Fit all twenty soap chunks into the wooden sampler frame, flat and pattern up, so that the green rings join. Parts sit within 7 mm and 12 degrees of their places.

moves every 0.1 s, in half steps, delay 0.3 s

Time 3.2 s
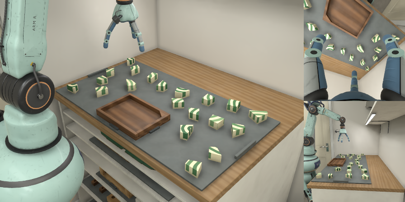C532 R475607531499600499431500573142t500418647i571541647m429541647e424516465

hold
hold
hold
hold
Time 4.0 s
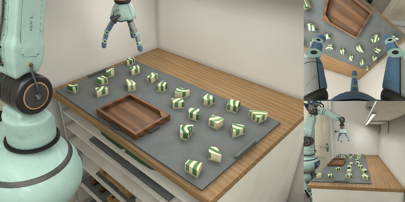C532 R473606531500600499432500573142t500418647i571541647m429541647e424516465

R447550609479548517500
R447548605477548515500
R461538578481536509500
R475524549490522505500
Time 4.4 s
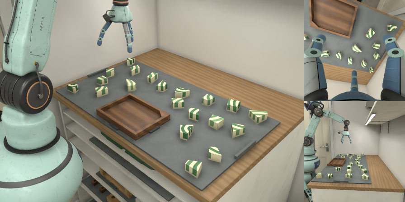C532 R465614547490599489453505588142t500418647i571541647m429541647e430522479

R489510521498512504500
R498502506
hold
R500500500500500500500
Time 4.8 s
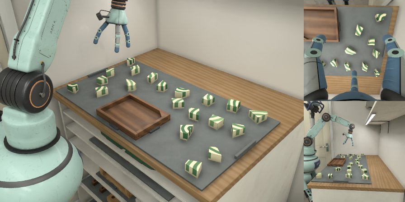C532 R457621562481596480474514596142t500418647i571541647m429541647e434534498

hold
R502500498
R513500487
R528500472
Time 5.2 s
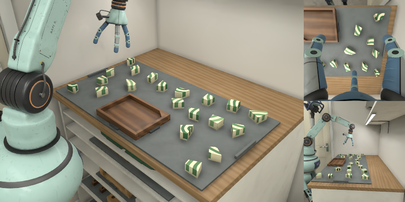C532 R457621562480596481475514596142t500418647i571541647m429541647e435534498

R551500447
R573498426
R584498413
R588500409
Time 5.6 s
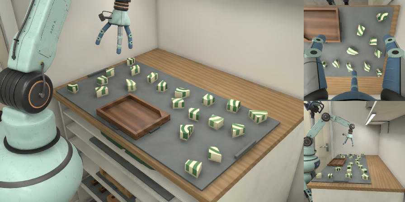C532 R462621557480596481475514596142t500418647i571541647m429541647e436534497

R588500407
R588500407
R586500409
R588500409
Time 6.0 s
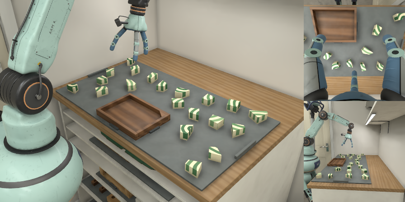C532 R480621538479596482475513596142t500418647i571541647m429541647e441530488

R590500407498500498500
R588500409
R586500413
R579500417
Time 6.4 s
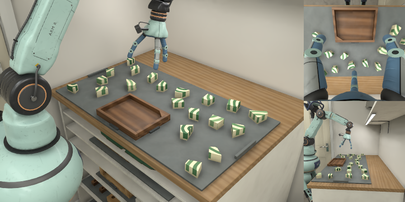C532 R499620518479596482475513596142t500418647i571541647m429541647e447529480

R558500439
R536500462
R517500483
R504500496
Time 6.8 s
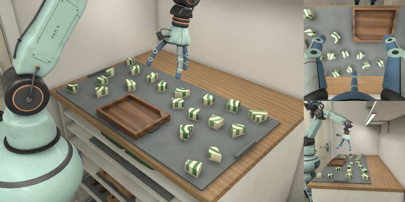C532 R516620500479596482475513596142t500418647i571541647m429541647e455531474

hold
hold
R514506501500504498500
R534512500500508494500
R560522498503516490500
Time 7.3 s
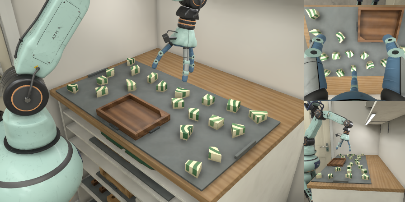C532 R519620496480596481475513596142t500418647i571541647m429541647e458532472

R582528497505522488500
R594534496507524486500
R592532498507524486500
R570524498505518488500
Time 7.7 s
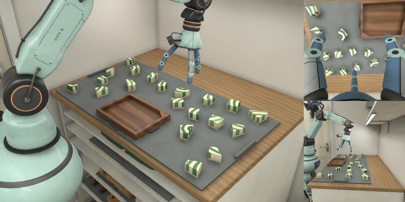C532 R527623496482597483482514597142t500418647i571541647m429541647e462536473

R542516499502510492500
R520506499502506494500
R506502500
hold
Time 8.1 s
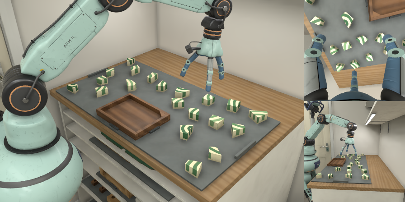C532 R545630496488599489499511599142t500418647i571541647m429541647e473546473

hold
R491502515502496500500t500512500i490494500m510494500
R480508535504494500500
R462514562506490498500t500511500i491495500m509495500
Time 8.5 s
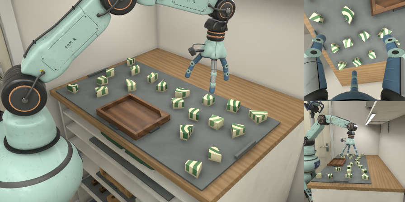C532 R548631496490599491502510600142t500418647i571541647m429541647e475548473

R447520587508484497500t500507499i491495499m509495499
R440520600510482497500t500506500i491495500m509495500
R437522604510482497500t500505500i491495500m509495500
R435524608510480497500t500506500i490494500m510494500
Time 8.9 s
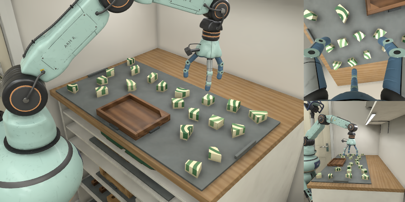C532 R543632503491599493498507600125t500430647i561535647m439535647e472546475

R433524608512480495500t500507500i490494500m510494500
R435524606512480495500t500508500i490494500m510494500
R437522604510482495500t500508500i490494499m510494499
R437524606510482495500t500508500i490494495m510494495
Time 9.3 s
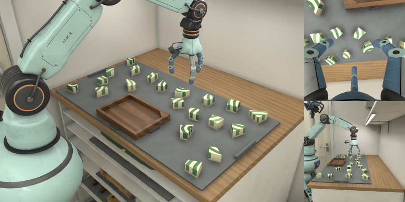C532 R530637526495600499483500599104t500437647i551529647m449529647e465543484

R435524608512480495500t500508500i490494491m510494491
R435522606512480495500t500508500i489494487m511494487
R435522604510482495500t500511495i494497492m504498494
R435524606510482493500t500512491i496498494m504498494
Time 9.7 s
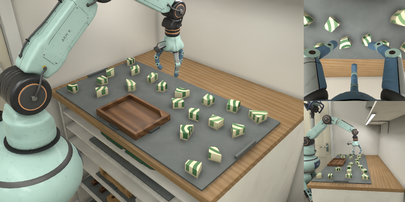C532 R516643550499600506469494595079t500447647i538522646m462522646e458544493

R437524604510480493500t500512489i498499498
R435524606510480493500t500511493i497498498m503498498
R433524608510480493500t500509499i491495495m509495495
R435524606511482491500t500499500i500500499m501500500
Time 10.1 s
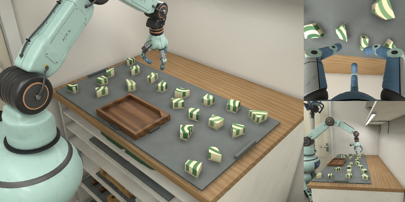C532 R502648573502599513455489589055t500459643i528516634m471517635e453548503

R435524606511482491500t500499496i502501500
R437522604509482491500t500500497i501500501m500500501
R437522604509482491500t500505498i493496497m507496496
R438520602509482491500t500501499i501501501m499501500
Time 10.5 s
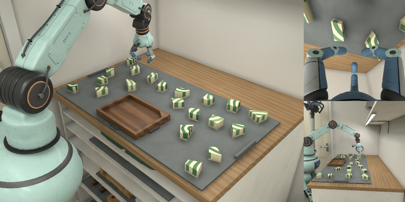C532 R488653597506598520442487580039t500470637i522513630m477513631e446557514

R442516597509482491500
R458514572506486492500
R475514543506492496500m497501501
R489510521
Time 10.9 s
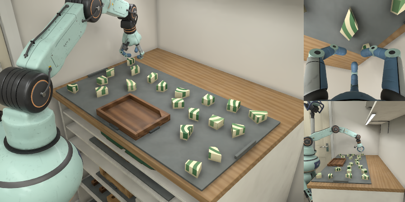C532 R474658620509596526431487571036t500471634i521512630m479512630e439571526

hold
hold
hold
R502512500500500498500
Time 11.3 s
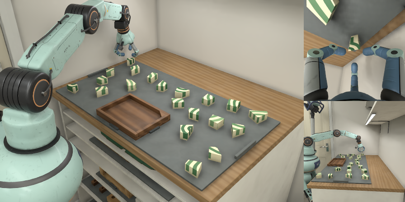C532 R467661631510595530425487565045t500470633i526515632m474515632e436582531

R502526502
R502538502500498500500
R502542502
R502534502
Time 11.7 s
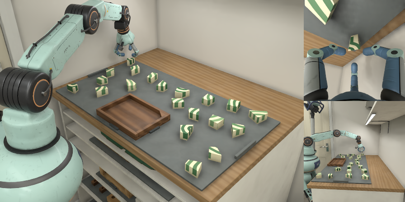C532 R468662631511595531425487565045t500469633i526515632m474515632e436582531

R500524500
hold
hold
R500500500
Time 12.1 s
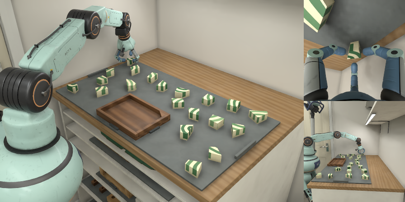C532 R468670632510595531425487564045t500469633i526515632m474515632e436588532

hold
Rt500504500i495497500m505497500
Rt500510500i490494500m510494500
R500502500t500513500i490494500m510494500
Rt500502500i498499500m502499500
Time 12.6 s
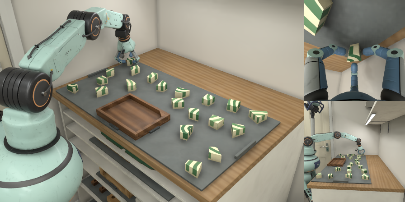C532 R468671632510595531425487564045t500470633i526515632m474515632e436588532

Rt500500499i499499498m502499498
R500502500498500500500t500501497i496497496m504498496
Rt500504497i494496496m506496496
Rt500505498i494496497m506496497
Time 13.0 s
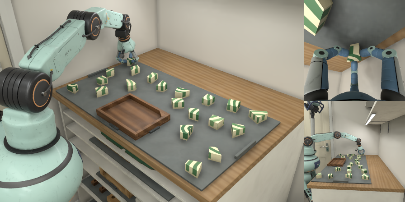C532 R468671631511595531425487564030t500477633i519512633m480511633e436588532

hold
R500492500i493496497
R500482500
R498466500t500505497i493496496m506497497
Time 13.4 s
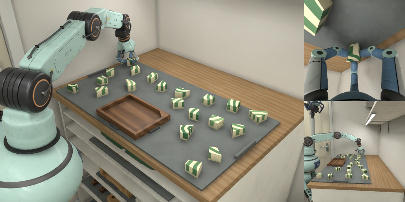C532 R468671631511595530425488565028t500477632i519511632m481511631e436589533

R498452496
R499446482500504500500i493495495
R500446460500510500500t500505497m507496496
R499460426500518500500
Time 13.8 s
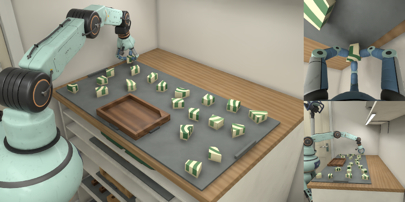C532 R468666631511595530425488565028t500478632i519511632m481511632e436587532

R498480396500526500500t500506497i492494495m508496496
R498492378498530500500i491494494
R498500370498532500500t500507497
R498502372498532500500m509495495
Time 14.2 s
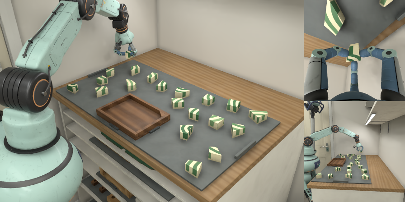C532 R468656620514594530432488572028t500478632i519511632m481511632e435567526

R498502372498532502500
R498502372498532502500
R498502370496532500500
R498502372496532500500
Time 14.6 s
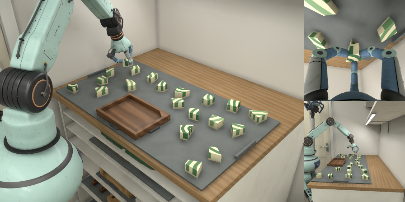C532 R467655592521594526450487586028t500478632i518511632m481511632e433545511

R498504370498534502500
R498502370498534502500
R500502368498534500500
R498502372498532500500
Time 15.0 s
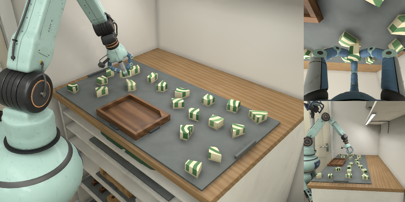C532 R466655563526594521472487595028t500478632i518511632m481511632e431532498

R498502374496532500500
R500502374496532500500
R501504386498530500500t500507496i491493493m509496495
R501512416498522500500
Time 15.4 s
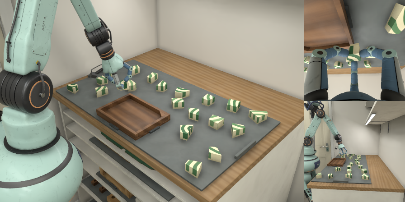C532 R466656534530594514496486599028t500478632i518512632m481510632e428524484

R499518444498514500500
R500512474
hold
R500502500498502500500
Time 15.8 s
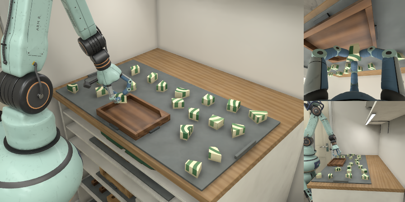C532 R465657513532595508515487598028t500478632i519511632m481511632e427519474

hold
hold
hold
R502504500500494498500i492492493
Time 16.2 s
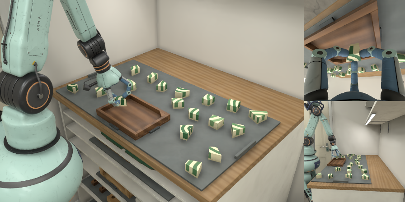C532 R465658510532595506517488598028t500478632i519511632m481511632e427520474

R502508500502490496500
R500510500
R498510500
R500510500
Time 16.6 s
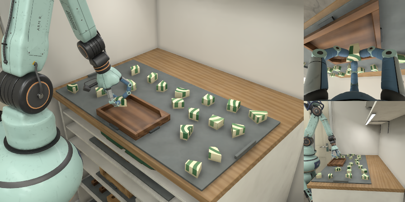C532 R466659511532594507514488598028t500478632i519511632m482511632e428520475

R500510500
R500510500
R500510500
R500510500
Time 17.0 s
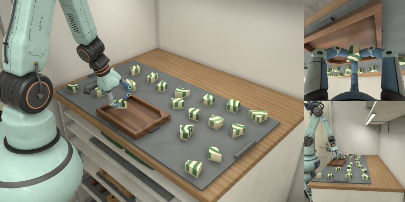C532 R465661510533594508513487598028t500478632i519511632m482511632e429521477

R500512500
R500512500
R500510500
R500510500i491492493m507495496
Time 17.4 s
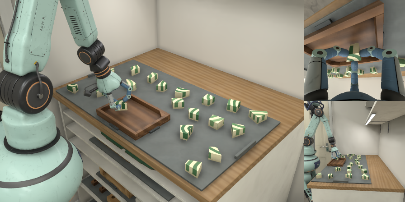C532 R465663510533594508512487598028t500478632i519511632m482511632e430522479

R500510500
R500510500
R500508500
R500510500
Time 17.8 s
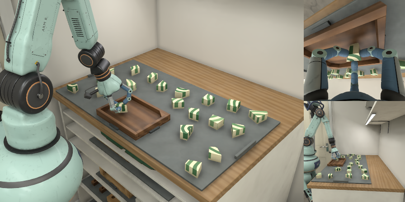C532 R465666510533594508512487598028t500478632i519511632m482511632e432524482

R500508500
R500504500
hold
R500500500
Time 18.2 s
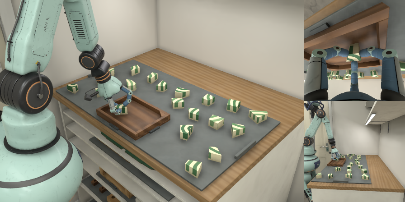C532 R465668510533594508513487598028t500477633i519511632m482511632e433525484

hold
Rt500505497i493494495m506496497
Rt500502499i498498499m502499499
R500498500t500499500i501501500m499501500
R500492500t500497500i503502500m497502500
R500486500t500494501i505503500m495503500
R500474500t500492500i507504500m492504500
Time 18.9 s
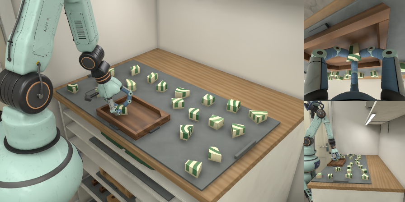C532 R465668510533594508513487598028t500477632i519511632m482511632e433525484

R498462502500498500500t500494500
R487456511496490500500
R470460526492480503500
R443476551486462507500
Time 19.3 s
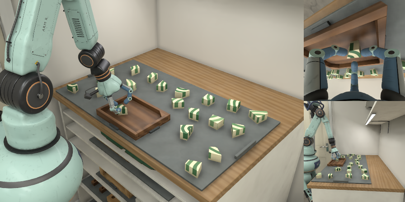C532 R466665511533594508513487598038t500472633i523514632m478513632e431523481

R422494569479446509500t500501500
R409502581477436511500
R403502586477432513500
R403502584481432515500
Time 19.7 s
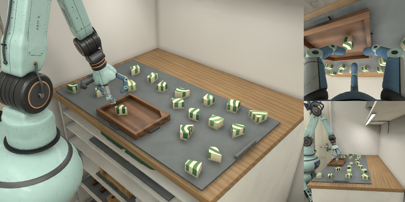C532 R459657517530595508496492600046t500468633i527516632m473515632e425519475

R403502584483430515500
R403502586485428515500
R402502588487428515500
R409502583491432515500
